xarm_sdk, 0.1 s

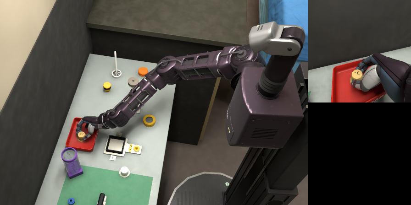R 645 -105 26, 45 44 -78, 69 -72 0, 24, tips 12 20 104, 20 56 105, 5 56 105, -9 35 47, -18 35 43. Base. Camera 370 616 1294, -1 -58 -81, -100 -5 4
arm.set_servo_cartesian([645.5, -104.6, 25.9, -180.0, -39.1, 44.0])
arm.set_gripper_position(251)
arm.move_thumb(12.5, 19.6, 104.3)
arm.move_index(20.2, 55.7, 105.5)
arm.move_middle(5.3, 56.4, 105.3)
arm.move_ring(-8.6, 35.4, 47.3)
arm.move_little(-18.2, 35.0, 42.7)
base.move(0.0, 0.0, 0.0)

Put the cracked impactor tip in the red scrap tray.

arm.set_servo_cartesian([645.6, -104.8, 25.4, -179.9, -39.1, 43.9])
arm.set_gripper_position(97)
arm.move_thumb(14.0, 29.1, 102.3)
arm.move_index(19.7, 51.2, 104.0)
arm.move_middle(5.3, 51.9, 103.8)
arm.move_ring(-8.8, 34.9, 47.8)
arm.move_little(-17.9, 35.1, 42.6)
base.move(-0.1, 0.1, 0.0)
